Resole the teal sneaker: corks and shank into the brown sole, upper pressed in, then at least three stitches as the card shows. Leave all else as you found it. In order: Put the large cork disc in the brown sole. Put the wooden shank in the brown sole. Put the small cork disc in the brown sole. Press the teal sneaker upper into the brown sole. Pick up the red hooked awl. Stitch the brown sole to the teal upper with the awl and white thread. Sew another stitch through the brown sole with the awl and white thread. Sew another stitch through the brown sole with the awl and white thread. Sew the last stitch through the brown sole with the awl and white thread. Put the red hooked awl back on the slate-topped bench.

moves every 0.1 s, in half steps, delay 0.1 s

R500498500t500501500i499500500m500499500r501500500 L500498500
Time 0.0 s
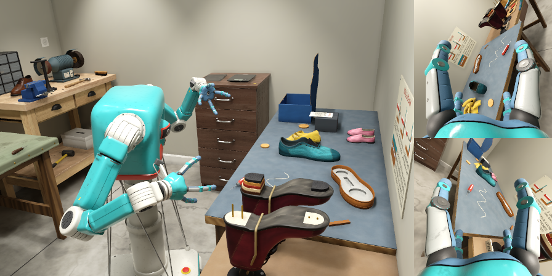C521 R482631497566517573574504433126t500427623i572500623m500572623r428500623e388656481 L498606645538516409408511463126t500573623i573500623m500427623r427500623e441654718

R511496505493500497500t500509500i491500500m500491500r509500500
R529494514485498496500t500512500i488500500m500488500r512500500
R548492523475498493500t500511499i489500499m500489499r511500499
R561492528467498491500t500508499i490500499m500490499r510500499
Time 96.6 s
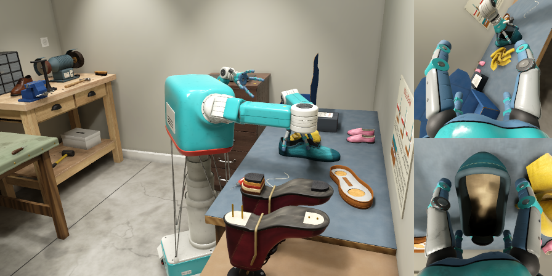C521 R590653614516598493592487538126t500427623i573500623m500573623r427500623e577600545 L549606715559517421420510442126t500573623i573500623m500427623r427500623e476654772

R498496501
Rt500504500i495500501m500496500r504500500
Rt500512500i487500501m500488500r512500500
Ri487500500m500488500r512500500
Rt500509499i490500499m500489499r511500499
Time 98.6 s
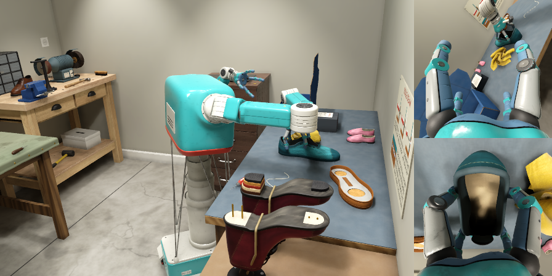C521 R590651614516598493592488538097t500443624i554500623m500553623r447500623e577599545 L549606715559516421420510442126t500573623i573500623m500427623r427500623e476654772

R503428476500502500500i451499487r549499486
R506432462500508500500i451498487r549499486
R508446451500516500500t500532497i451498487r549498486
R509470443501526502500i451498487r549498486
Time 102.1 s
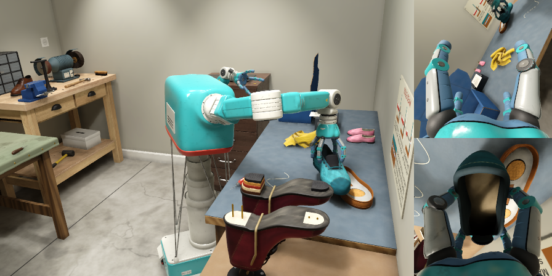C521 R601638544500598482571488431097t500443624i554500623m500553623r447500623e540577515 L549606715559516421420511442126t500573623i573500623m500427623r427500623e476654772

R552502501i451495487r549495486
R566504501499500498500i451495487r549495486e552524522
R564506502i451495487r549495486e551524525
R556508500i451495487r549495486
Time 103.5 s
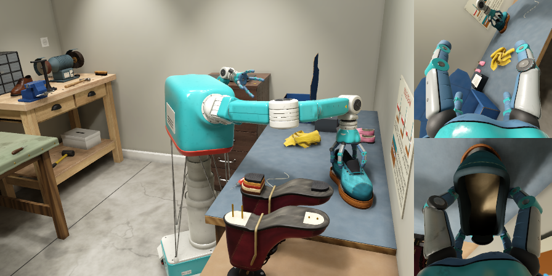C521 R619644544500598482571487431096t500443624i554500623m500553623r447500623e555587521 L549606715559517421420510442126t500573623i573500623m500427623r427500623e476654772

R497508499i451495487r549495486
R499508498i451494487r549495486
R499510498i451494487r549494486
R499512498502500499500t500533496i451494486r550494486
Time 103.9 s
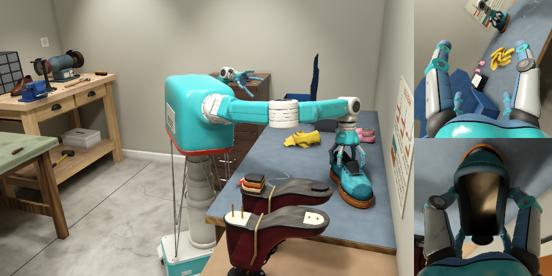C521 R619646544501598481572487432097t500443624i554500623m500553623r447500623e555587521 L549606715559516421420510442126t500573623i573500623m500427623r427500623e476654772

R499514498i451494486r550494486
R498514497i451494486r550494486
R498516497i451494486r550494486
R498518497t500531497i451494486r550494486
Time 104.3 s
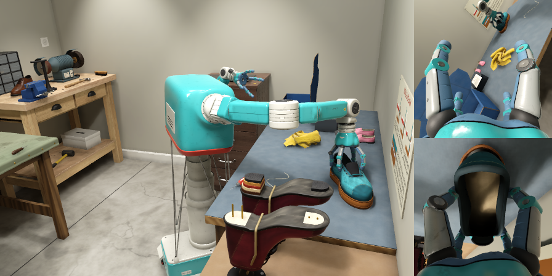C521 R619647545501598480572485432097t500443624i554500623m500553623r446500623e555588521 L549606715559516421420510442126t500573623i573500623m500427623r427500623e476654772

R498498497503500501500t500530497i451494486r550494486
Rt500531497m500451486r549500486
hold
hold
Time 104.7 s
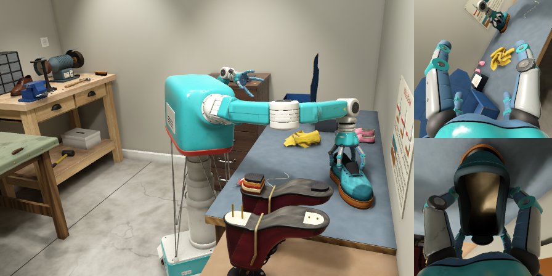C521 R619647545501598479572485432096t500443624i554500623m500553623r447500623e555588521 L549606715559516421420510442126t500573623i573500623m500427623r427500623e476654772

hold
hold
R498502497507500500500
R499508496
R498514494
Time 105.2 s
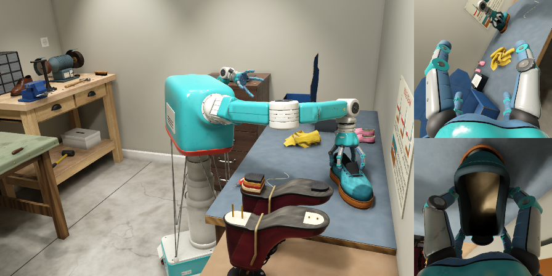C521 R619647544501598480572485432096t500443624i554500623m500553623r446500623e555587521 L549606715559516421420510442126t500573623i573500623m500427623r427500623e476654772

R498518494
R498524494
R499528491
R499532491
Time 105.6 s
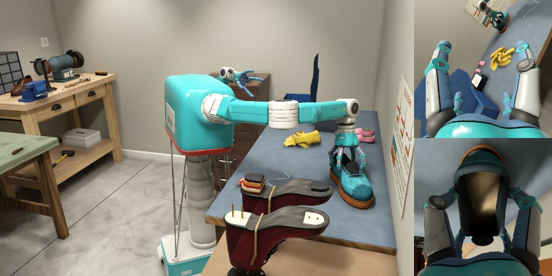C521 R619647544502598480572485432097t500443624i554500623m500553623r446500623e555588521 L549606716559516421420511442126t500573623i573500623m500427623r427500623e476654772

R499534491
R499536491
R498538489
hold
hold
hold
hold
hold
R498540489
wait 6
R498542489
R498544489
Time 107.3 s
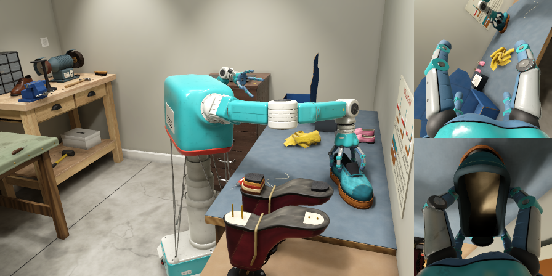C521 R619648544503598480572484432097t500443624i554500623m500554623r446500622e555588521 L548606716559516421420511442126t500573623i573500623m500427623r427500623e476654772

hold
hold
hold
R499548491
R499550491
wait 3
R499542491
R497534492
R497526492503502505500
R497518492
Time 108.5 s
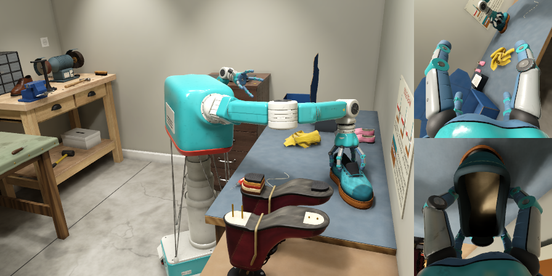C521 R619648544502598480572485432097t500443624i554500623m500554623r446500622e555588521 L549606716559516421420511442126t500573623i573500623m500427623r427500623e476654772

R495512493
R497504495
R497496495505502504500
R496490498
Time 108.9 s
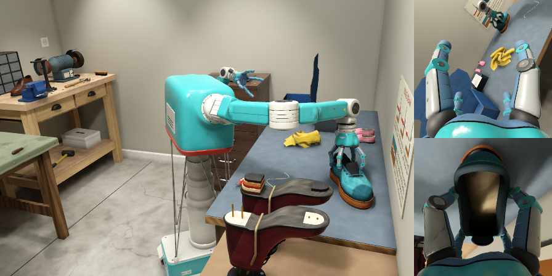C521 R619647544500598480572486432097t500443624i554500623m500553623r447500622e555588521 L549606715559516421420510442126t500573623i573500623m500427623r427500623e476654772

R496490501
R498492504
hold
hold
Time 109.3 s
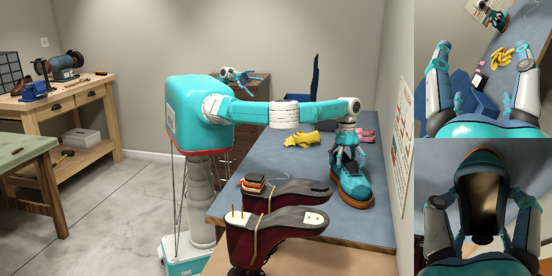C521 R619646545499598482572488432096t500443624i554500623m500553623r447500623e555587521 L549606715559516421420511442126t500573623i573500623m500427623r427500623e477654772

hold
R498500501
R498504501
R498508501
R500510500
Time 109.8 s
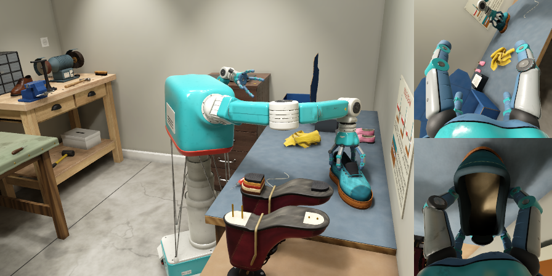C521 R619647545499598482572488431096t500443624i554500623m500553623r447500623e555588521 L549606715559516421420511442126t500573623i573500623m500427623r427500623e476654772

R500510500499498498500
R499510498
R499512498
R500512500
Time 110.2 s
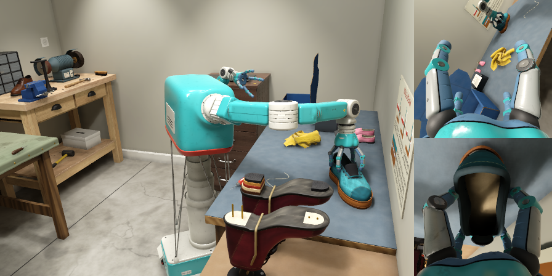C521 R619648545501598482572487432096t500443624i554500623m500553623r447500623e555588521 L549606715559516421420511442126t500573623i573500623m500427623r427500623e476654772

R502498499500500500500
R500498500
R500500500
hold
hold
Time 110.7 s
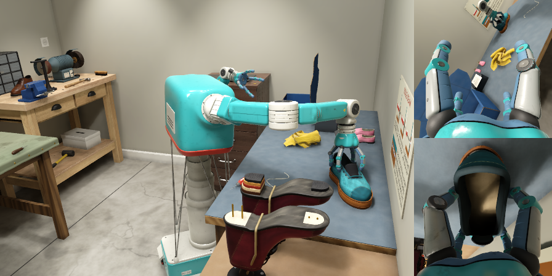C521 R619648545501598482572487432096t500443624i554500623m500553623r447500623e554588521 L549606715559516421420510442126t500573623i573500623m500427623r427500623e476654772

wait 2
R499504498499500503500
R499510498
R498516497
R499520496
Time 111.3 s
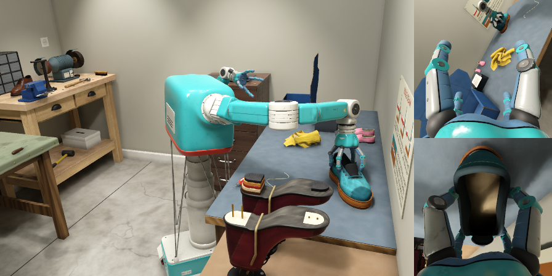C521 R619648545501598482572487432096t500443624i554500623m500553623r447500623e555588521 L549606715559516421420511442126t500573623i573500623m500427623r427500623e476654772

R499526496
R498530494
R498532494
R500536493
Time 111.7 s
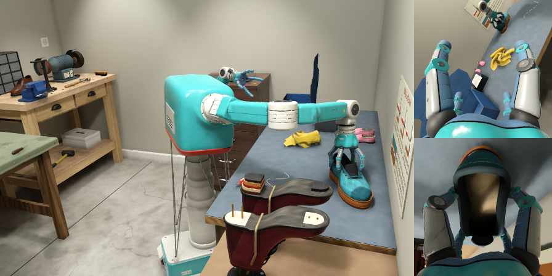C521 R619648545501598482572487432096t500443624i554500623m500553623r446500622e555588521 L548606715559516421420511442126t500573623i573500623m500427623r427500623e476654772

hold
R500538493
hold
hold
R500540493
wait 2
R501506494499500503500
R498506494
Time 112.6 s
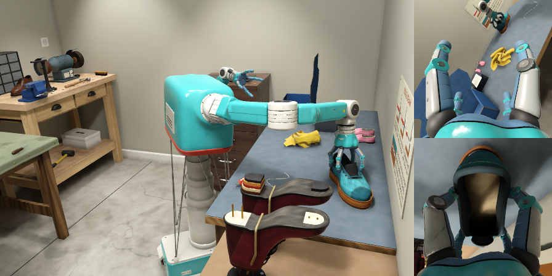C521 R619648545501598482572487432096t500443624i554500623m500553623r447500622e555589521 L548606716559516421420511442126t500573623i573500623m500427623r427500623e476654772

R495498493
R495484493
R497470495
R497460502
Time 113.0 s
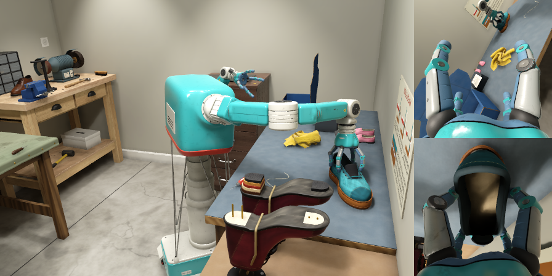C521 R618647544500598482572488432096t500443624i554500623m500553623r447500623e554588521 L549606715559517421420511442126t500573623i573500623m500427623r427500623e477654772

R497472502
hold
R499494498
hold
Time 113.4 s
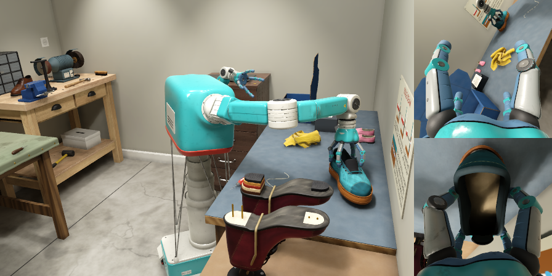C521 R618643544500598482572488432096t500443624i554500623m500553623r447500623e554586520 L549606715559517421420511442126t500573623i573500623m500427623r427500623e476654772

hold
hold
R493496522497502499500
R486494546497504499500
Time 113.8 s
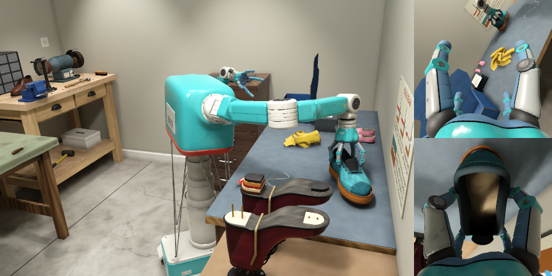C521 R618643544500598482572488431096t500443624i554500623m500553623r447500623e553586520 L549606715559517421420511442126t500573623i573500623m500427623r427500623e476654772

R482492566497504499500
R481490571500506500500
R480490572500506500500
R478492574500506500500
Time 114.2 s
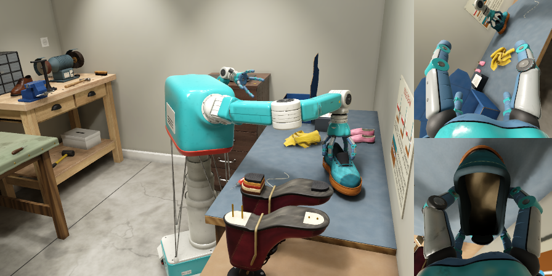C521 R614642559499598482569487429096t500443624i554500623m500553623r447500623e557588523 L549606715559517421420510442126t500573623i573500623m500427623r427500623e476654772

R478494574499506498500
R480496572499508498500
R480496572498508501500e535510534
R481498574498506501500e535510537
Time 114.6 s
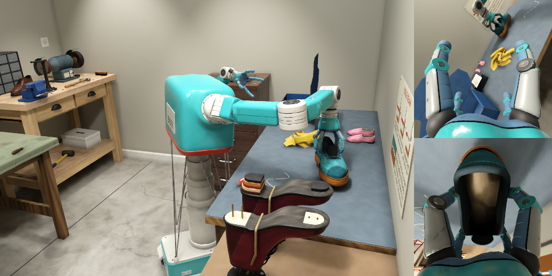C521 R610641574499598482565487425096t500443624i554500623m500553623r447500623e563590528 L549606715559517421420510442126t500573623i573500623m500427623r427500623e476654772

R480500572500506500500e535510537
R480504570500506500500
R483512553500504500500
R487524533
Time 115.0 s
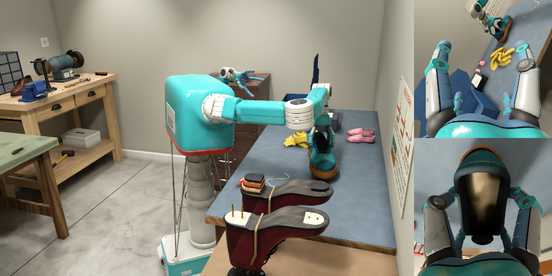C521 R606643590497598482561487422096t500443624i554500623m500553623r447500623e571593536 L549606715559516421420510442126t500573623i573500623m500427623r427500623e476654772

R493524515
R498516504
hold
hold
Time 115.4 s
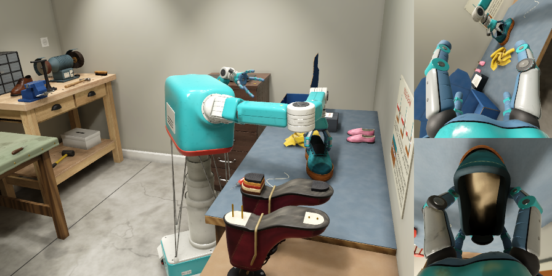C521 R605648593497598482561487422096t500443624i554500623m500553623r447500623e573596539 L549606715559517421420510442126t500573623i573500623m500427623r427500623e476654772

hold
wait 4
R499498498
R499502498
R497504499
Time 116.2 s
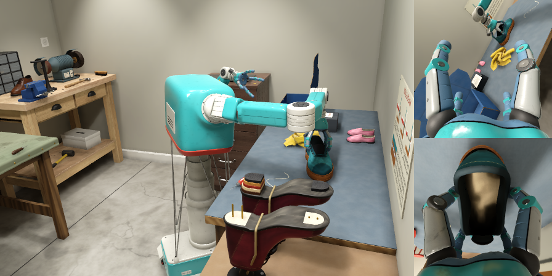C521 R605648593497598482561488422096t500443624i554500623m500553623r447500623e573596538 L549606715559517421420510442126t500573623i573500623m500427623r427500623e476654772

R497496499
hold
hold
hold
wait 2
